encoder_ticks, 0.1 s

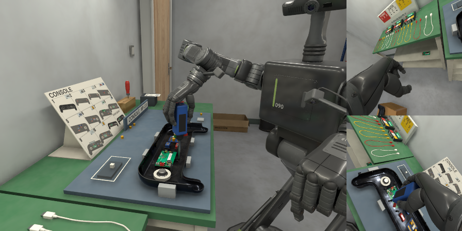R joints 117 40 -102 120 -109 80 -93, 461 -118 186, -1 1 -100, 100 -8 -1, 36, tips 15 20 124, 21 71 126, 4 72 125, -13 72 120, -28 68 109. L joints -20 113 26 127 76 -55 58, 424 311 167, -1 0 -100, -100 0 1, 24, tips 15 -20 125, 15 -74 126, 6 -44 74, -10 -40 66, -21 -39 59. Torso joints 273. Base. Camera 755 470 428, -39 -86 -32, -91 41 1
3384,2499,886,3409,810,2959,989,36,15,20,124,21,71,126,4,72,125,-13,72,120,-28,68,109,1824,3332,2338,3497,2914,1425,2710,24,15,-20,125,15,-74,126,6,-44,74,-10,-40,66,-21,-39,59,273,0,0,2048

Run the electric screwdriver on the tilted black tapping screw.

3394,2507,892,3418,821,2968,986,21,16,60,110,21,50,119,5,61,122,-13,64,117,-27,68,109,1824,3332,2338,3497,2913,1425,2710,25,15,-19,125,15,-74,126,6,-44,75,-10,-40,65,-21,-39,59,274,0,0,2048
